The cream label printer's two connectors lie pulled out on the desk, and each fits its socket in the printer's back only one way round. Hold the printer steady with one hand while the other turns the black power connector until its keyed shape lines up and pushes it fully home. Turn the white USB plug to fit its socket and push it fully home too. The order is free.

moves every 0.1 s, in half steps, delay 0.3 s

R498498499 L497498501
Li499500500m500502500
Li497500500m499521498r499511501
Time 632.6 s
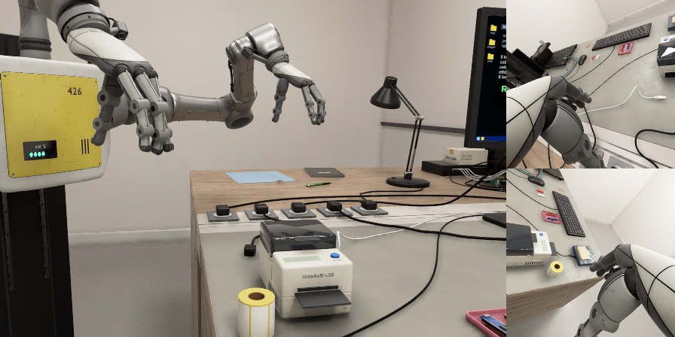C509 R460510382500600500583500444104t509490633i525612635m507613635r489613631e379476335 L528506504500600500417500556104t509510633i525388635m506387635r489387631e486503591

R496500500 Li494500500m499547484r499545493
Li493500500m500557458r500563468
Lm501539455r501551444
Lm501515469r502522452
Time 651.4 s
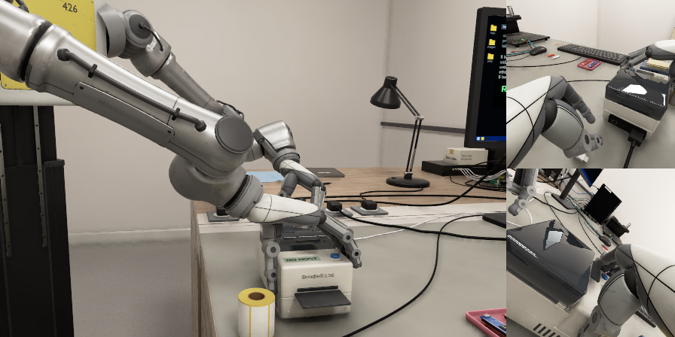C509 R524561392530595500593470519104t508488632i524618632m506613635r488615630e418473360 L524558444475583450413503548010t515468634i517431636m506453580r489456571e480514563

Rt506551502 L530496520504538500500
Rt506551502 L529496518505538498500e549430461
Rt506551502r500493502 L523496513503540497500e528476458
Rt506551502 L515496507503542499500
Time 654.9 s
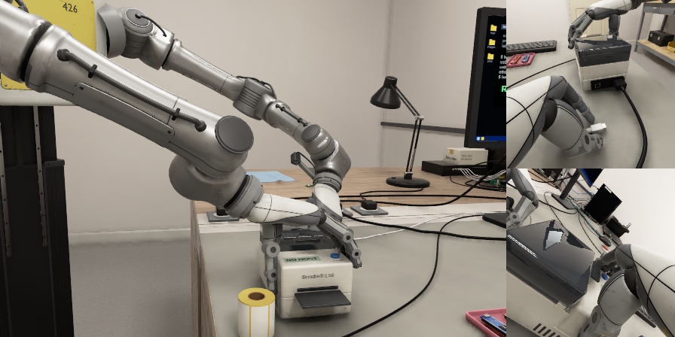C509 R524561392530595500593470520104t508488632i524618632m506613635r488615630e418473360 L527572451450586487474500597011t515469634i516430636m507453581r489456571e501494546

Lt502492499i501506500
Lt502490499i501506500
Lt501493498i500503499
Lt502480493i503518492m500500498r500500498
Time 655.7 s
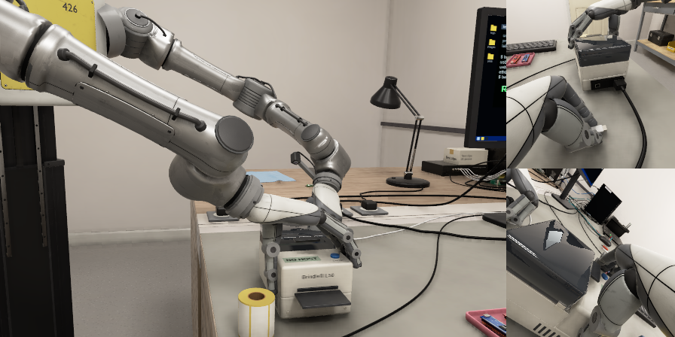C509 R524561392530595500593470520104t508488632i524618632m506613635r488615630e418473360 L527572451450585487474499597001t516464635i518441636m506453580r489456571e501493547

L496502498t506456477m500500497r500500497
Lt506457477m500500497r500500497
Lt506457477m500500497r500499497
Lt506457477m500500497r500499497
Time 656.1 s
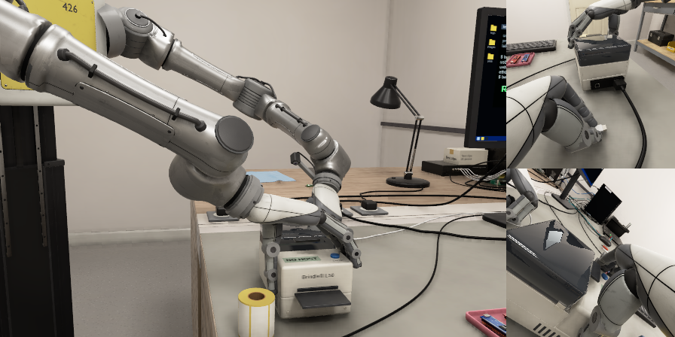C509 R524561392530595500593470520104t508488632i524618632m506613635r488615630e418473360 L527572451450585487474499597000t516462635i518441636m507453575r489456567e501494547

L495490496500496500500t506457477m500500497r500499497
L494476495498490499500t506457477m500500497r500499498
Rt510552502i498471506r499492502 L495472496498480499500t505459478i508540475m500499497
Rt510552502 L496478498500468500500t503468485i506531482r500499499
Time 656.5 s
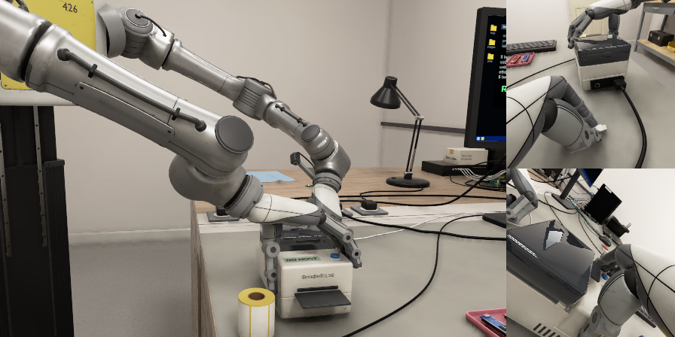C509 R524561392530595500593470520104t508488632i524618632m506613635r488615630e418473360 L527572451450585487474499597000t516462635i518441636m507453572r489455563e501494547

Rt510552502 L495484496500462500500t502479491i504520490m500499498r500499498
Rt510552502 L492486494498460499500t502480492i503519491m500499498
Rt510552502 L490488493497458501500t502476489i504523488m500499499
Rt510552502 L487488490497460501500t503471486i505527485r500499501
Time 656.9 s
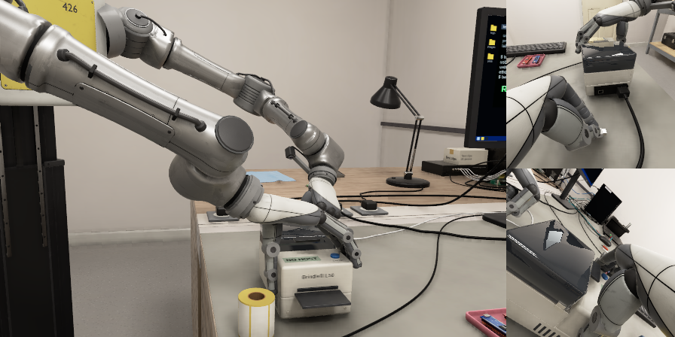C509 R524561392530595500593470520104t508488632i524618632m506613635r487615631e418473360 L527568450452586480461499592000t518455633i519446634m507452568r489454561e501490552

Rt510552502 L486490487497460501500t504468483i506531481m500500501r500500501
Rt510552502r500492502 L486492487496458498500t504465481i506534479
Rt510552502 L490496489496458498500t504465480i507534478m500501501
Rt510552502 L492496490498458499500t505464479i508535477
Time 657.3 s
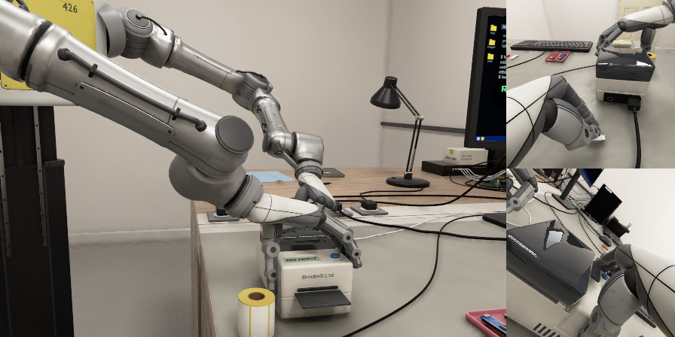C509 R524561392530595500593470520104t508488632i524618632m506613635r487615631e418473360 L526566448459585467437499578000t518455633i519445634m507451567r489453559e499489559

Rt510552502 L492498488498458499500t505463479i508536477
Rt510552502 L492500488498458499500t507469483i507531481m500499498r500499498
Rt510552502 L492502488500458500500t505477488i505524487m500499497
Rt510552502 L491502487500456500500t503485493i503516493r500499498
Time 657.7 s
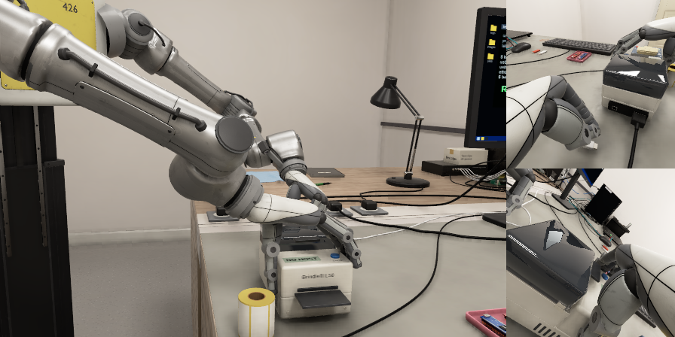C509 R524561392530595500593470520104t508488632i524619632m506613635r487615631e418473360 L524565446468585457420501560000t518455633i519446634m507451568r489454560e485507563

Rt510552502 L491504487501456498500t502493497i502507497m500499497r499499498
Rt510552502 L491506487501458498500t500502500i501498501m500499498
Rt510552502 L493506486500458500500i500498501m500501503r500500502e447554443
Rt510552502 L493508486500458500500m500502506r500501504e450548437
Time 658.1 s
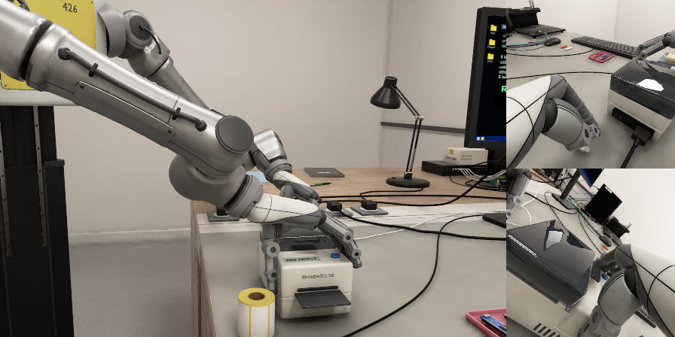C509 R524561392530595500593470520104t508488632i524619632m506613635r487615631e419473360 L523564443483584449405500531000t518456633i518445634m507450565r489453558e472523558

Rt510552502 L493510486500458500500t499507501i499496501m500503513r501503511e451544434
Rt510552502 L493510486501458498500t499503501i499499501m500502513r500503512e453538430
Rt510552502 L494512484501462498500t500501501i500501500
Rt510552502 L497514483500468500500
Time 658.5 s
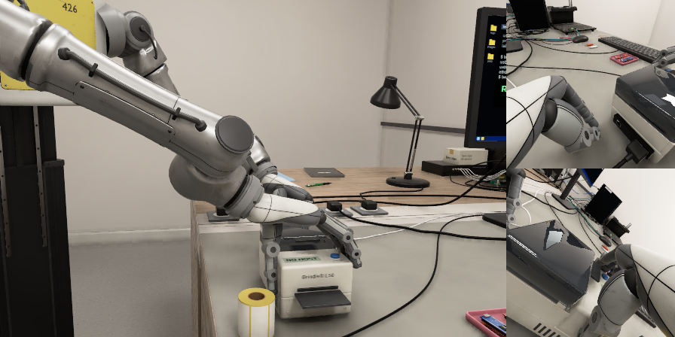C509 R524561392530595500593470520104t508488632i524619632m506613635r487615631e419473360 L522565440499584445400500503000t517458633i519443636m507451567r489453560e461535548

Rt510552502 L497512488502480501500t500498500
Rt510552502 Lt501497500i500501500
Rt510552502
Rt510552502r501492502 Lt501497500
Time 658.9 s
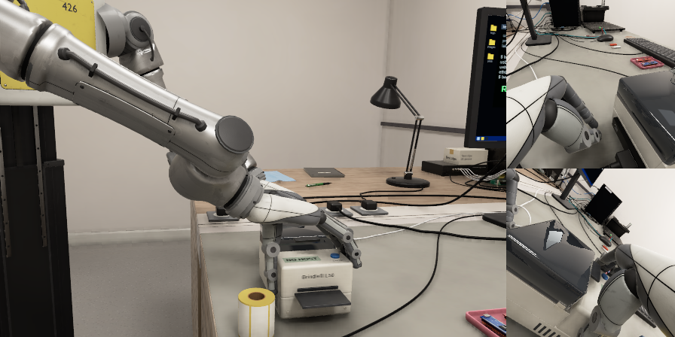C509 R524561392530595500593470520104t509488632i524619632m506613635r487615630e419473360 L522567437513583446403500477000t517461634i518443636m507453580r489456571e452541536

Rt510552502 L500498500i500502499
Rt510552502 Lt501497500
Rt510552502i498470506r500492502 Lt500496499i500505498
Rt510552502 Lt500497499i500506498m500500497r500500497
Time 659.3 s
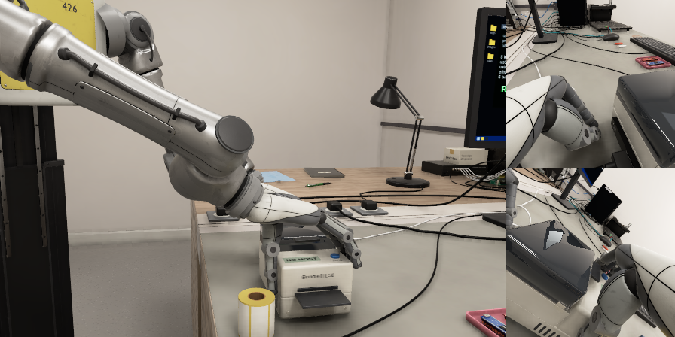C509 R524561392530595500593470520104t509488632i524619632m506613635r488615630e419473360 L522568436515584448404500473000t517458634i518443636m507453580r489456571e451542534

Rt510552502 Lm500500496
R497498501t510552502 Li501505499r500500497
Rt510552502 Lt500497499m500500497r500500497
Rt510552502 Lt500497499
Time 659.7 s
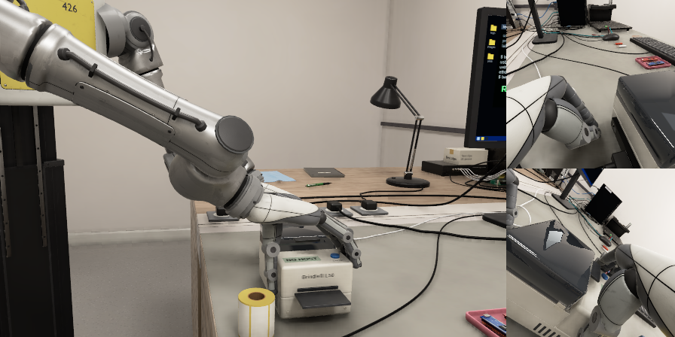C509 R524561392530595500593470520104t508488632i524619632m506613635r488615630e419473360 L522568436515584448404500474000t517457634i518444635m507453579r489456571e451542534

Rt510552502 Lt500496499m500499498r500499498
Rt510552502 Li500505499
Rt510552502 L498494504500502500500t500496499i500504499
Rt510552502 L500484513500510500500t500501499i500497500m500500502r500501502
Rt510552502 L503474521500520500500t499508500i498486502m500501505r500501504
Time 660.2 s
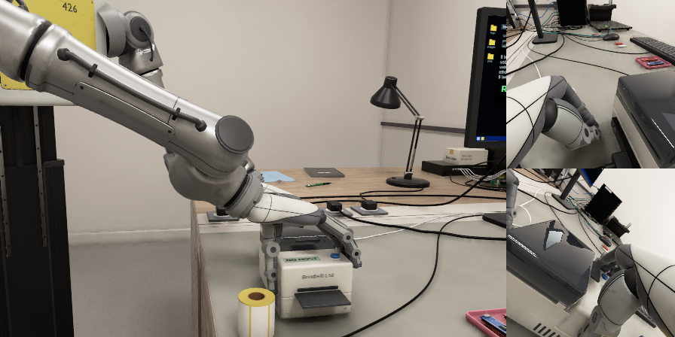C509 R524561392530595500593470520104t508488632i524618632m506613635r488615630e418473360 L522568436515584448404500473000t517458634i518445635m507453574r489456566e451542534

Rt510552502 L506474525500530500500t498511500i498481501m500500506r500501505
Rt510552502 L510478522500536500500i499488499m500500504
Rt510552502 L511480523500540500500
Rt510552502 L514480522501542498500e564446567
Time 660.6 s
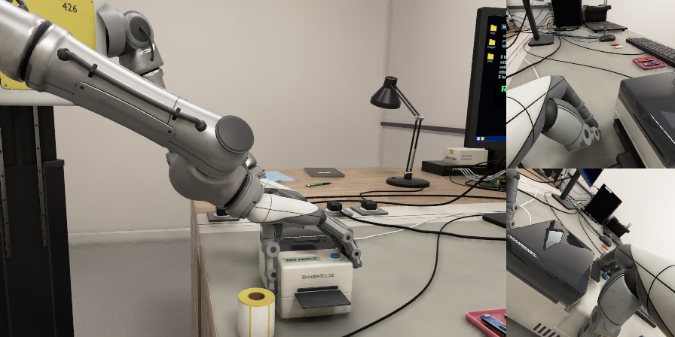C509 R524561392530595500593470520104t508488632i524618632m506613635r488615630e418473360 L522566438511584447402500480000t517460634i518441636m507453576r489456568e453540538

Rt510552502 L516482523500542500500
Rt510552502 L518484524502540501500
Rt510552502 L519484522502540501500
Rt510552502 L518486519500542500500
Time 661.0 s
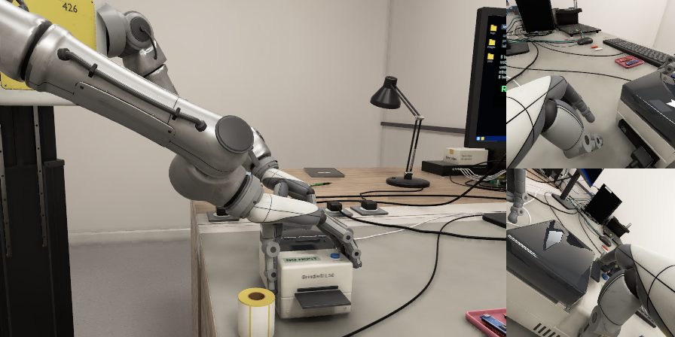C509 R524561392530595500593470520104t508488632i524618632m506613635r488615630e418473360 L524562442497584446400501507012t515469634i517430635m507453580r489456571e462533551

Rt510552502 L518488519500542500500
Rt511552502 L518490519500542500500
Rt511552502 L518490519500540500500
R497498501500500500500t511552502m500488500 L517492516502540501500
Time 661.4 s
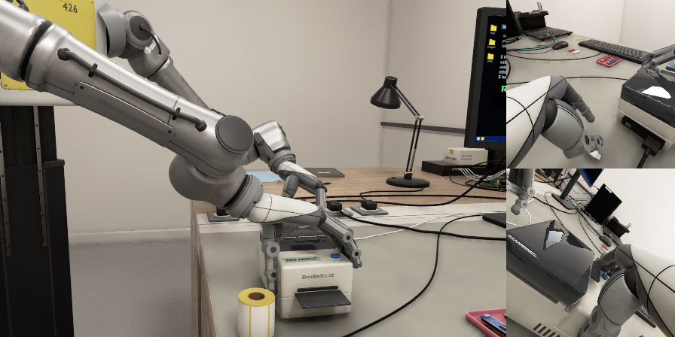C509 R524561392530595500593470520104t508488632i524618632m506613635r488615631e418473360 L527559447482585450406501535012t515469634i517429635m507453580r489456571e475519562

Rt511552502i498471506 L517492515502540501500
Rt511552502 L516494512502540501500
Rt511552502 L515496511502540501500
Rt511552502 L511498509502540501500
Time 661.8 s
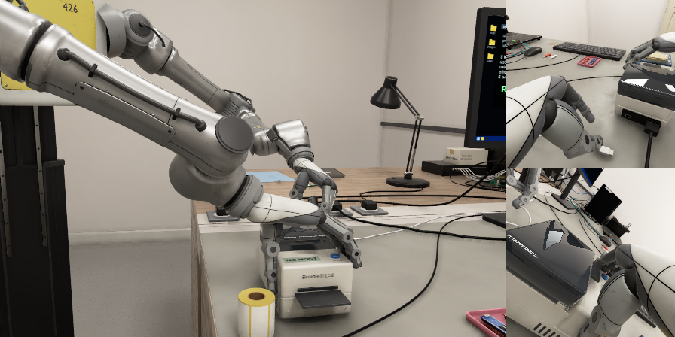C509 R524561392530595500593470520104t508488632i524618632m506613635r488615631e418473360 L530558451469585457420501560012t515469634i517429635m507453580r489456571e488501567

Rt511552502 L506500505501538498500
Rt511552502 L500502500500534500500
Rt511552502 L497500497502522501500
Rt511552502
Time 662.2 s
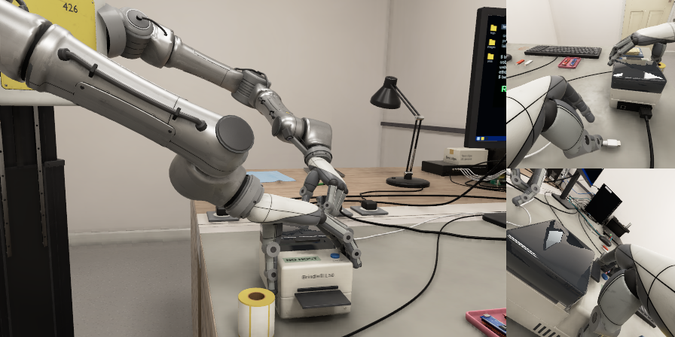C509 R524561392530595500593470520104t508488632i524618632m506613634r488615631e418473360 L533558453458585468439500580012t515469634i517429635m507453580r489456571e499484562

Rt511552502 L498498499
Rt511552502
Rt511552502
Rt511552502
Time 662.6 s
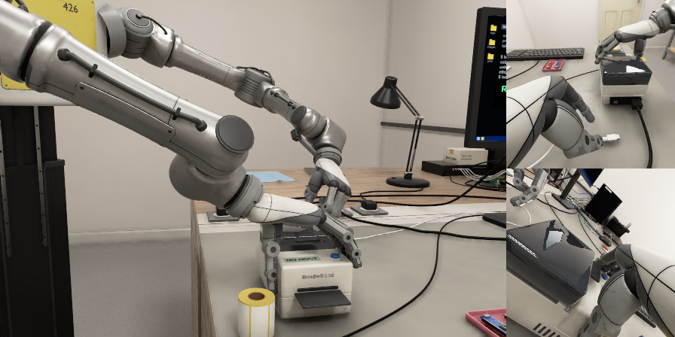C509 R524561392530595500593470520104t508488632i524618632m506613634r488615631e418473360 L533558454454585475453500588012t515469634i517429635m507453580r489456571e501485558

Rt511552502 L496498498
Rt511552502 L494498499
Rt511552502
Rt511552502
Rt511552502 L498498499
Rt511552502
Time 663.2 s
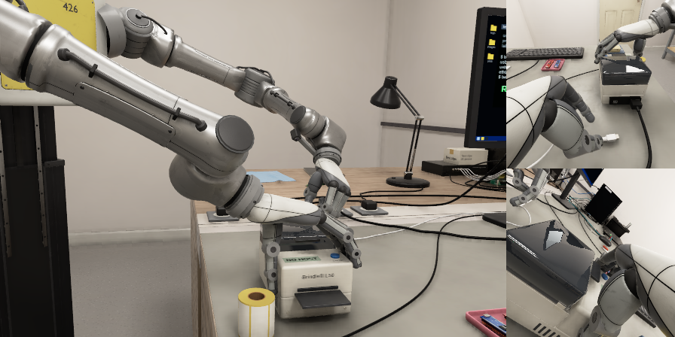C509 R524561392530595500593470520104t508488632i524618632m506613634r488615631e418473360 L533558454454585476453500588012t515469634i517429635m507453580r489456571e501485558

Rt511552502 L493514492498504499500
Rt511552502 L485534484498512499500
Rt511552502 L478546481500516500500
Rt511552502 L477542483500514500500
Rt511552502 L479536488500510500500
Rt511552502 L482532492
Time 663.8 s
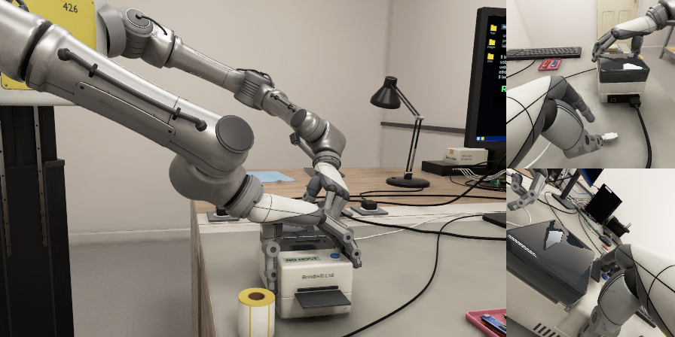C509 R524561392530595500593471520104t508488632i524618632m506613634r488615631e418473360 L531562452453585477456501590012t515469634i517429635m507453580r489456571e501487556

Rt511552502 L484524492e501508483
Rt511552502 L486518496e501506489
Rt511552502 L491510496
Rt512552502
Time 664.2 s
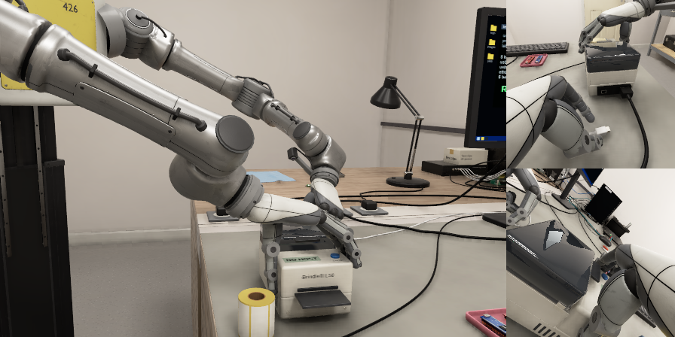C509 R524561392530595500593471520104t508488632i524618632m506613634r488615631e418473360 L528570450451585480463501593012t515469634i517429635m507453580r489456571e499494551

Rt512552502
Rt512552502 Lt500498500
Rt512552502 Lt501495500i500503500
Rt512552502
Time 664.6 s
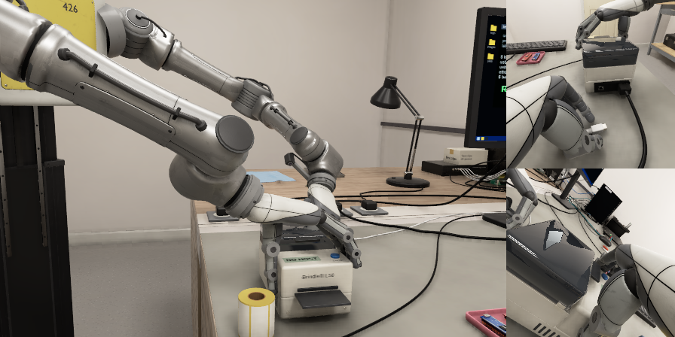C509 R524561392530595500593471520104t508488632i524618632m506613634r488615631e418473360 L526572449451585480463500593012t515469634i517429635m507453580r489456571e500494550

Rt512552502 Lt501495500
Rt512552502 Lt501494500i500503501
Rt512552502 Lt501493500
Rt512552502 Lt501492499i500504500
Rt512552502 Lt502491499i501507500
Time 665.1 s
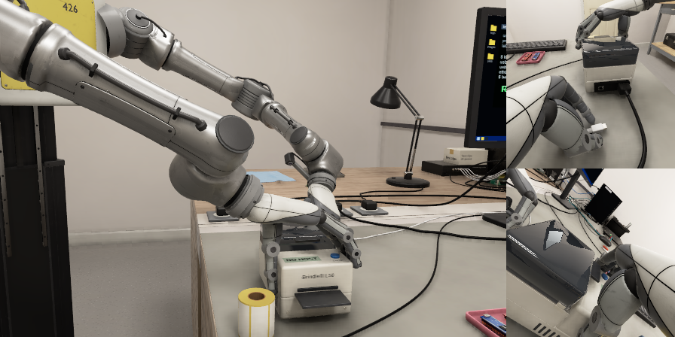C509 R524561392530595500593471520104t508488632i524618632m506613634r488615630e418473360 L526572449451585481463500593010t515468635i517432635m507453580r489456571e500494550

Rt512552502m499488501 Lt502490499
Rt512552502 Li501506500
Rt512552502 Lt502488498i500506499
Rt512552502 Lt501490497
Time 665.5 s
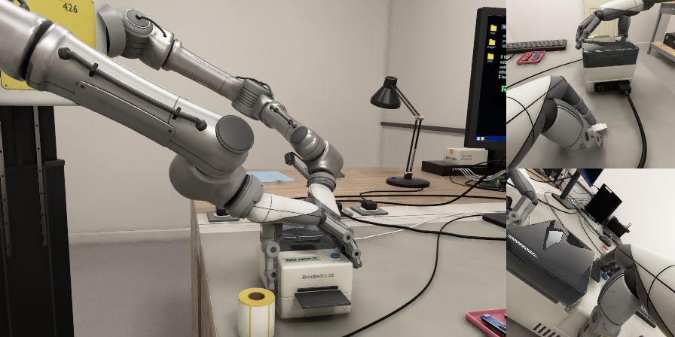C509 R524561392530595500593471520104t508488632i524618632m506613634r488615630e418473360 L526572449451585481463500593007t515467636i517435636m507453580r489456571e500494550

Rt512552502 Lt503473491i503520492m500500498r500500498
Rt512552502 Lt505459481i507534481m500500496r500500497
Rt512552502 Lt507452475i509541474r500500497
Rt512552502r500493502 Lt507452475m500500497r500500497
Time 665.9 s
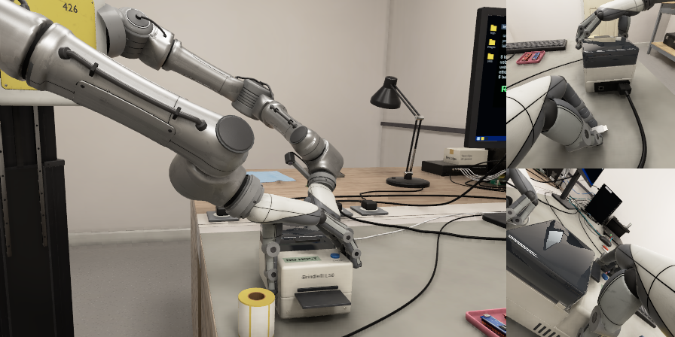C509 R524561392530595500593471520104t508488632i524619632m505613634r488615631e419473360 L526572449451585481463500593003t516466636i517441636m507453580r489456571e500494550

Rt512552502 Lt507452475m500500497r500500497
Rt512552502 Lt507452475m500500497r500499497
Rt512552502r500492502 L495504497t507452475m500500497r500499497
Rt512552502 L495502497500498500500t507452475m500500497r500499497
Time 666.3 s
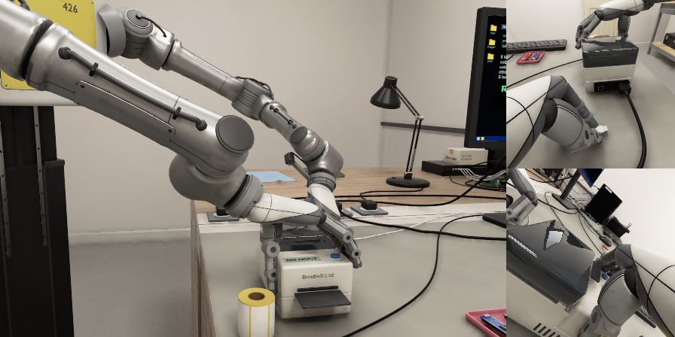C509 R524561392530595500593471520104t508488632i524619632m505613634r487615631e419473360 L526572449451585481463500593000t516464636i518443636m507453576r489456567e500494550

Rt512552502 L494492495500492500500t507452475m500500497r500499497
Rt512553502 L494482495498484499500t507453475m500500497r500499497
Rt512553502 L493478497498472499500t505458479i508538477m500500497r500499498
Rt512553502 L495482497500464500500t503467485i506532483m500500497r500499498
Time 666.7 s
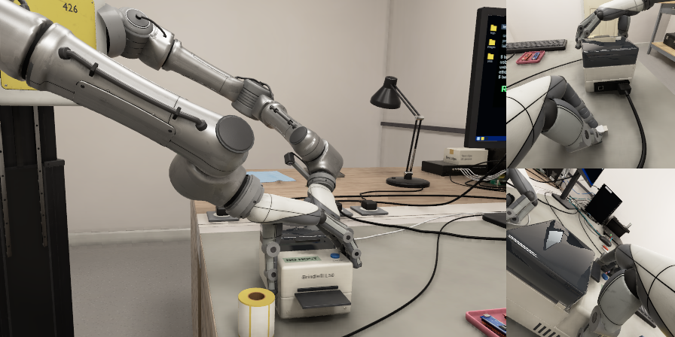C509 R524561392530595500593471520104t508488632i524618632m505613634r487615631e418473360 L526572449451585481463500593000t516464635i518443636m507453573r489455564e500494550

Rt512553502 L491488496500460500500t503473490i505526488m500499497r500499498
Rt512553502 L488488492497460501500t503469487i505529485r500499499
Rt512553502 L485490489497460501500t504465484i507533482m500499500
Rt512553502 L487492490497458501500t505460481i508537479r500500501
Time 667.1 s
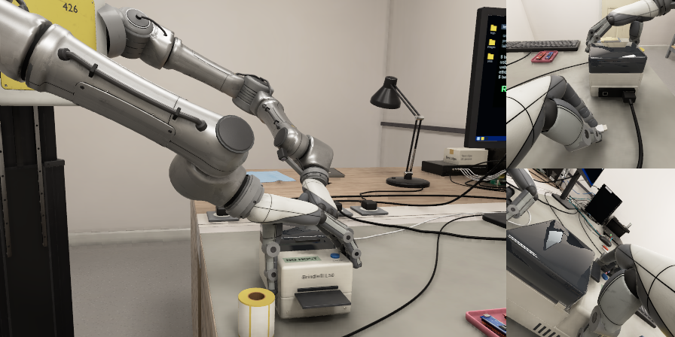C509 R524561392530595500593470520104t508488632i524618632m505613634r487615631e418473360 L526569448455585473447499585000t516462635i518441636m507453568r489454560e500490555

Rt512553502m500488501 L492494490498458499500t505457478i508540475
Rt512553502 L492496490498458499500t505455476i509542472
Rt511553502 L492496488498458499500t505455476
Rt511553502 L493498490498462499500t505456477
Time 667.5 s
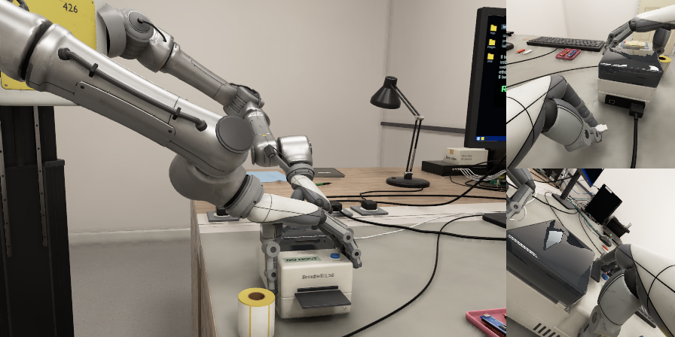C509 R524561392530595500593470520104t508488632i524618632m505613634r487615631e418473360 L524567446464585461426499567000t516462635i517441636m507451567r489453559e491501562

Rt511553502 L495498496500476500500t505457477i509543472
Rt511553502 L496500498500490500500t505457477i509544472
Rt511553502 Lt505458478i509543473
Rt511553502 Lt503465484i507537479
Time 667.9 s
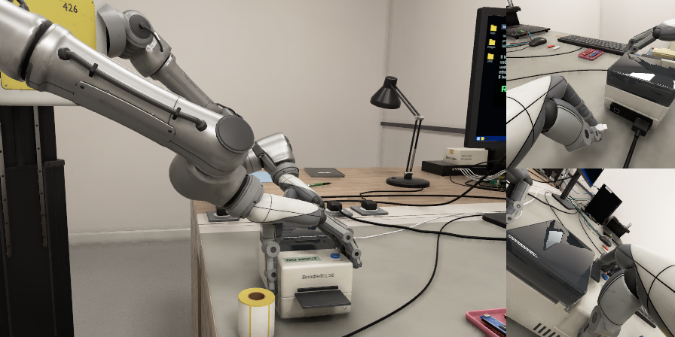C509 R524561392530595500593470520104t508488632i524618632m506613634r487615631e418473360 L523566443476584452410500544000t517461635i518440636m507451567r489453560e477517561

Rt511553502 Lt502473489i506530485m500499498r500499499
Rt511553502 Lt500479493i504524490m500500499
Rt511553502 L497498497500488500500t500478493
Rt511553502 L493498490500472500500t501478492m500501501r500501500
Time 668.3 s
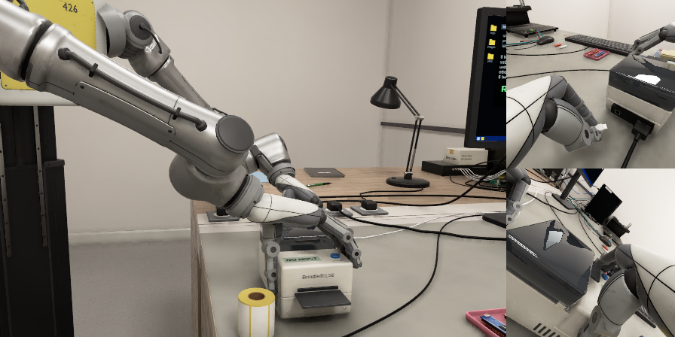C509 R524561392530595500593470520104t508488632i524618632m506613635r487615631e418473360 L523566443478584451409500540000t517461635i518440636m507451567r489453560e475520560

Rt511553502 L491498487500462500500t501474490i505527488r500501501
Rt511553502 L489500486500460500500t502469488i506531485
Rt511553502 L491500485500458500500t503466485i507535481
Rt511553502 L491500485500458500500t503462482i508538478
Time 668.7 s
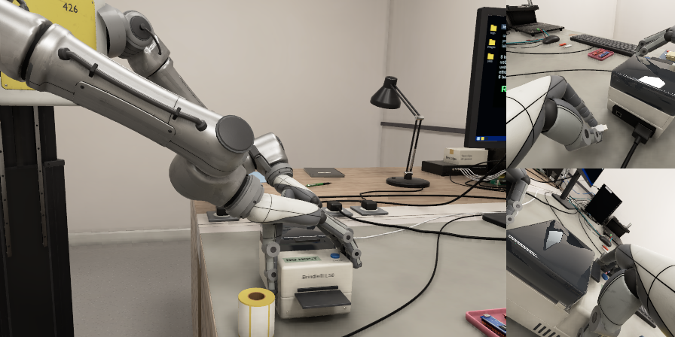C509 R524561392530595500593470520104t508488632i524618632m506613635r487615631e418473360 L523566442482584449405499532001t516463635i518440636m507451567r489453559e471524558

Rt511553502 L491502485500458500500t504458479i509541474
Rt511553502 L491504485500458500500t504456477i509543472
Rt511553502 L492506483500460500500t504456477
Rt511553502 L495506482500466500500t504456477e469520437
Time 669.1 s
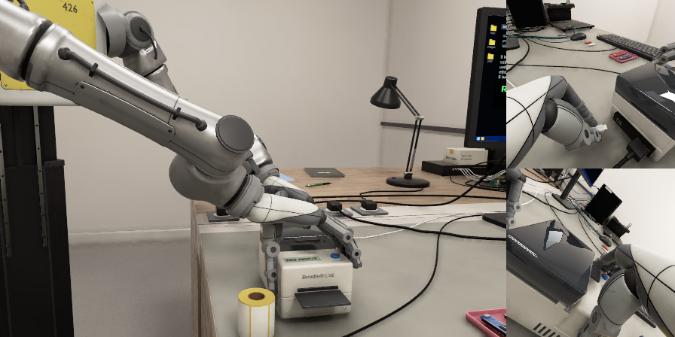C509 R524561392530595500593470520104t508488632i524618632m506613635r487615631e418473360 L523566440496584445400499505000t516462635i517441636m507451567r489453560e460535548

Rt511553502 L498504486500476500500t504457477i509544471e485510456
Rt511553502 Lt503461481i508541475
Rt511553502 L498500499t502466484i507538478
Rt511553502 Lt500473490i505531485m500499499r500499499
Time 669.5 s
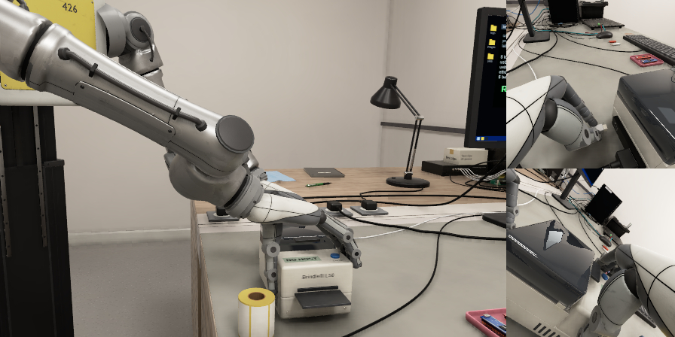C509 R524561392530595500593470520104t509488632i524619632m506613635r487615631e419473360 L522568437510584446402498478000t517461635i518440636m507451567r489453560e450542535

Rt511553502 Lt499479493i504525489
Rt511553502 L498498495501502498500t500478492
Rt511553502 L496498489t500477492m500501501
Rt511553502 L495500487t500477492r500501501
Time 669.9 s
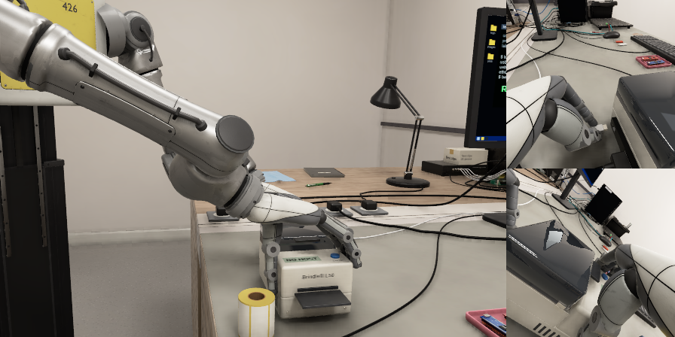C509 R524561392530595500593470520104t508488632i524619632m506613635r487615631e418473360 L522568436513584447404498473000t516462635i518440636m507451567r489453560e450542533

Rt511553502 L496500489500502500500t500477492i504524489
Rt511553502 L500500491t500477492
Rt511553502 L501498494t500477492
Rt511553502 L501498494t500477492
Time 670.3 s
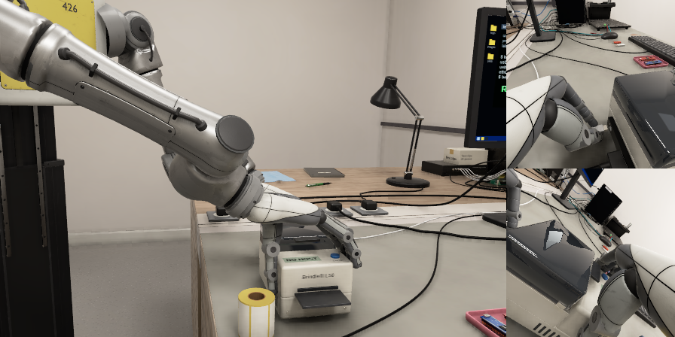C509 R524561392530595500593470520104t508488632i524619632m506613635r487615631e418473360 L522568434513584447403499474000t516463635i518441636m507451567r489453559e450542531

R497498503t511553502 L500498491t500476492i505525489
R497498505t511553502 L501500487t500472489i505529486
R497498507t511553502 L501500483t501467486i506533482
R496498509t511553502r501493502 L502500481t502463483i507536479
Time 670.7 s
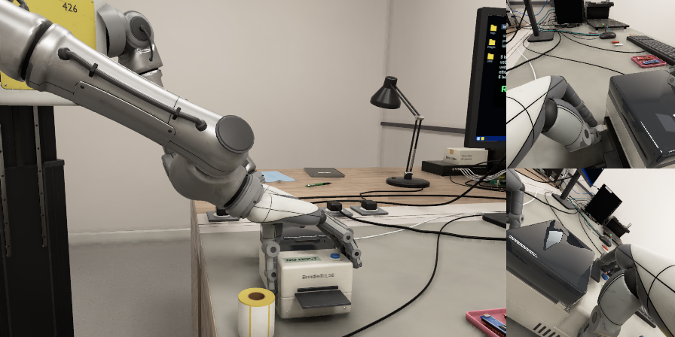C509 R524561392530595500593470520104t509488632i524619632m506613635r487615631e418473360 L522568433513584447403499475000t516463635i517441636m507452567r489453560e450542530

Rt511553502 L500500480t503460481i508540476
R497498512t511553502 L499502482t503456477i508543472
Rt511553502r501492502 Lt503456477i509543471
Rt511553502 L497502488t506455475i509541474
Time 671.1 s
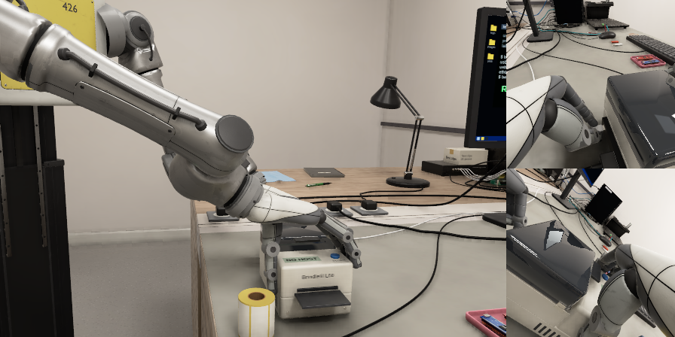C509 R524561392530595500593471520104t509488632i523619632m505613635r487615631e418473360 L523568431513584447403499475000t516462635i518441636m507452567r489453560e451542529

Rt511553502 Lt506455476
R498498510t510553502 L497500492t506456476
R497498505t510553502 L497500497t506456476
R498498504t510553502 L497498501t506456476
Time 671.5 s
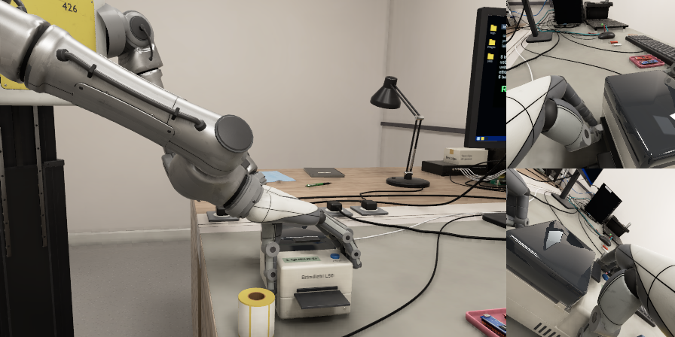C509 R524561392530595500594471519104t509488632i522619632m505613635r487615631e418473360 L523568430513584447403499475000t517461635i518440636m507451568r489453560e451542528

Rt510553502 L496498505t506456476
R497498501t510553502 Lt506456476i509543473
L498498504t505460480i508540477
Lt506460479i509542476
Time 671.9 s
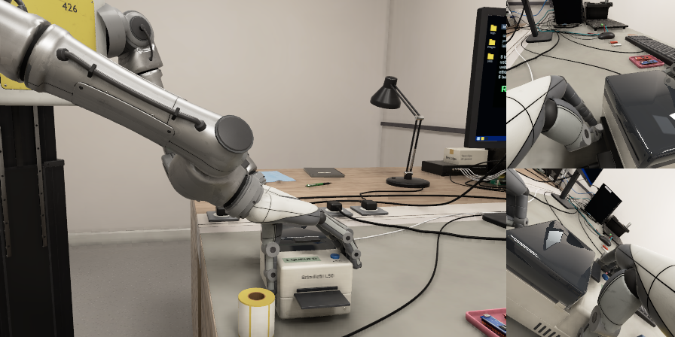C509 R524561392530595500594471519104t508488632i523619632m505613635r487615631e418473360 L522568431513584447403499475000t517460635i517439636m507451568r489453560e451542528

Lt505461480i508540477
Rt509548503i499474506m500489500r500493502 Lt505462481i508539478
Rt504521504i499489503m500495500r500497501 Lt502482494i503519493
Rt500499500i499500500m500501500r500501500 Lt500501500i501500500
R497498503i500501500 Li500499500
Rm500501500r500501499
Rt500503501i500500499m500501499r500501499 Lt500500499i500500499
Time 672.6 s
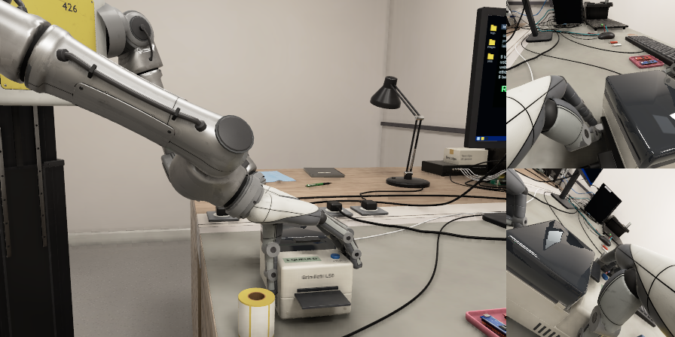C509 R524561392530595500594470519104t508487632i524619632m505613634r487616631e418473360 L522568431513584447403499475000t517461635i517439636m507451568r489453560e450542528

Rt500502501i500500499m500502498r500502498 Lt500501499i500499499
Rt500499498i500504496m500506495r500505497 Lt499504499i499495499m500500502r500501502
Rt499493495i501507495m501509495r501508495 Lt499507500i499492499r500502505
Rt499490493i501508494m501511494r501509494 Lt499505500i499494500m500501507r500503507
